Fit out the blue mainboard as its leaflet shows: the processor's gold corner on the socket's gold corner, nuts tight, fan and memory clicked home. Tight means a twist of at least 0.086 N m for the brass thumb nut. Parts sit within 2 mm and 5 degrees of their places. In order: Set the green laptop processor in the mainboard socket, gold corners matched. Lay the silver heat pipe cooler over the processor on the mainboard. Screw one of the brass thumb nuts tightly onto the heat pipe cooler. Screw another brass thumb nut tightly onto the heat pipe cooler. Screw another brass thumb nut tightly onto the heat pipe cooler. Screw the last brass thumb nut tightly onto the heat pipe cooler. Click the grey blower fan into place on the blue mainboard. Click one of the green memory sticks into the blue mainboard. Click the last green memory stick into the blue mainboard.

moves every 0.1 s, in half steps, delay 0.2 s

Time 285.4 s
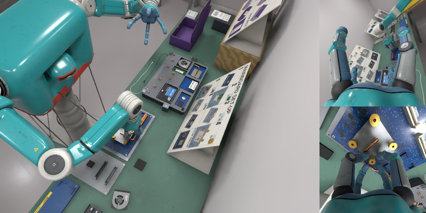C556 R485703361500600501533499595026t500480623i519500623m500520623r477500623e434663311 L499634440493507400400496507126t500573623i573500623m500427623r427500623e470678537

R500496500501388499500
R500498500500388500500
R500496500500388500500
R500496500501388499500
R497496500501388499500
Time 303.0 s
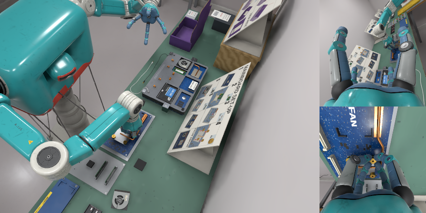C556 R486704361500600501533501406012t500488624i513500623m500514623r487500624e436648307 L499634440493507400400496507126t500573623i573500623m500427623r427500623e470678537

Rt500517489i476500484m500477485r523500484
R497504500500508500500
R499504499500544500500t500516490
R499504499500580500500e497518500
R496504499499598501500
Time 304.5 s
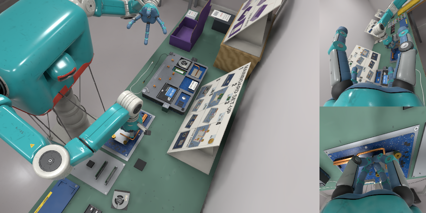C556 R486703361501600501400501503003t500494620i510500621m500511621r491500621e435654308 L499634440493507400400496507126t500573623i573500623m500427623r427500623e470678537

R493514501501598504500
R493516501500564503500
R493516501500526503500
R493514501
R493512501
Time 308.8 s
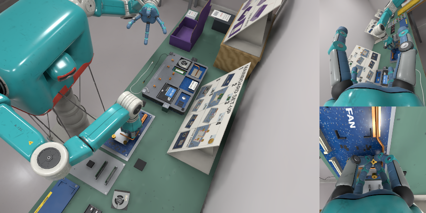C556 R485704362500600501520501402009t500491622i512500622m500513622r490500622e435649307 L499634440493507400400496507126t500573623i573500623m500427623r427500623e470678537

R497504497500610503500t500514491m501474483r523501484e496522501
R496504496499610501500i477501485m501475484r524501484
R494504494499612501500t500513492i477501484m501474483r522501485
R493504493500612503500t500511493i476501485m501473483r520501487
R490506493499610504500t500507496i477502485m501472482r521502486
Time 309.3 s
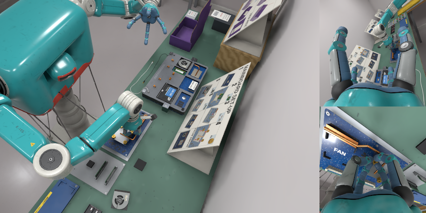C556 R486704363501600502430502428009t500493621i512500622m500515623r492500621e435653308 L499634441493507400400496507126t500573623i573500623m500427623r427500623e470678537

R489510497499608504500t500509493m500474483r522500484
R490512499500610503500m500477485
R492514500501602504500
R493514501501564504500t500512492r522500484
R494514500500526503500
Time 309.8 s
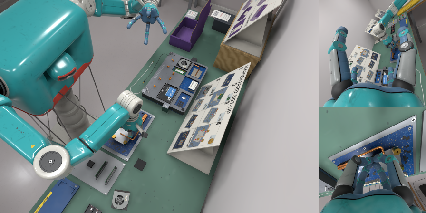C556 R486703361502600501402502521003t500494620i510500621m500510621r492500622e435655308 L499634440493507400400496507126t500573623i573500623m500427623r427500623e470678537

hold
R494512500
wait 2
R494506500t500510493i481500488m500483488r519500486
R494500500t500500498i494500495m500495495r506500494
R494496500t500487502i509500501m500509501r490500500e499508501
R494490500t500483502i514500502m500515502r484500501
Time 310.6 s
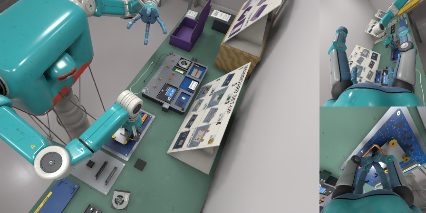C556 R486703361501600501411501546004t500493621i510500621m500510621r491500622e435656309 L499634440493507400400496507126t500573623i573500623m500427623r427500623e470678537

R496488501t500483503i517500503m500517503r483500502
Rt500492501i510500502m500510502r489500502
R500496500500502500500i504500501r496500501
Rt500504500i496500500m500496500r503500500
Rt500505500r504500500
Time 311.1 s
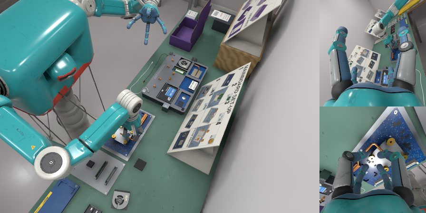C556 R485702361500600501412500547036t500475623i524500623m500524623r476500623e435657309 L499634440493507400400496507126t500573623i573500623m500427623r427500623e470678537

Rm500496500r505500500
Rt500504499i493500498m500494498r507500498
Rt500501500i499500500m500499500r502500500
Rt500505499i493500498m500493498r506500498
Rt500499501i502500501m500501501r498500501
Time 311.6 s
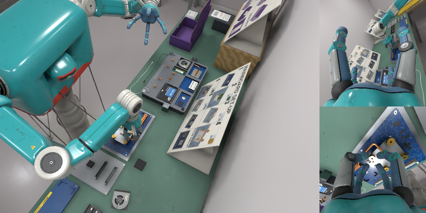C556 R486702361500600501412500548027t500480623i520500623m500520623r480500623e435657309 L499634440493507400400496507126t500573623i573500623m500427623r427500623e470678537

Rm500502501r498500501
hold
Rt500499500
hold
hold
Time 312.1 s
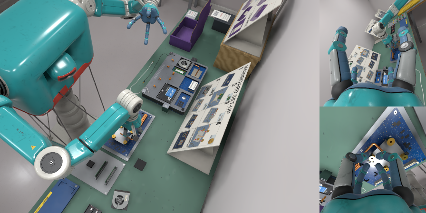C556 R486702361500600501412500548026t500480623i519500623m500519623r480500623e435657309 L499634440493507400400496507126t500573623i573500623m500427623r427500623e470678537

R500504500497454500500
R501508499497408500500
R501504499500392500500
R501502499500398500500
R500502500500436500500
R499504501t500504500i496500500m500496500r504500500
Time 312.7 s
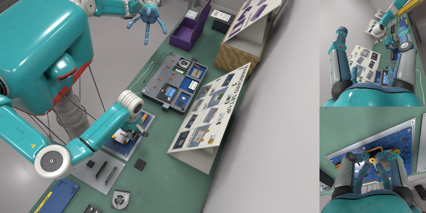C556 R486703361500600500400500496026t500480623i520500623m500520623r480500623e435655309 L499634440493507400400496507126t500573623i573500623m500427623r427500623e470678537

Rt500505500i495500500m500495500r505500500
R497502500500500500500
Rt500505500i495500500m500495500r505500500
Rt500505500i495500500m500495500r505500500
Ri495500500m500495500r503500500
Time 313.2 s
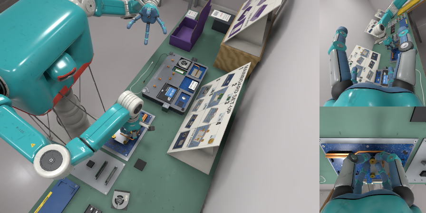C556 R486704361501600500405500468018t500484623i516500623m500516623r484500623e435654308 L499634440493507400400496507126t500573623i573500623m500427623r427500623e470678537

Rt500499500i495500500m500500499r500500499
Rt500499500i495500500m500500499
Rt500507497i491500496m500489495r512500495
Rt500514493i483500489m500479489r522500489
Rt500518489i476500482m500473483r529500482
R497504503
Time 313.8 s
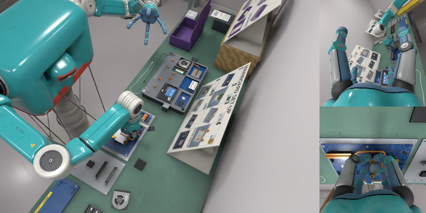C556 R486704361501600499405500468011t500488623i510500623m500512623r485500624e435654308 L499634440493507400400496507126t500573623i573500623m500427623r427500623e470678537

R497506503500508500500i479500485m500476484
R497510503500542500500t500512492r526500483
R497510503500580500500i481500486m500478485r524500485
R499510501500600500500i479500485r524500484
R500512503500604500500
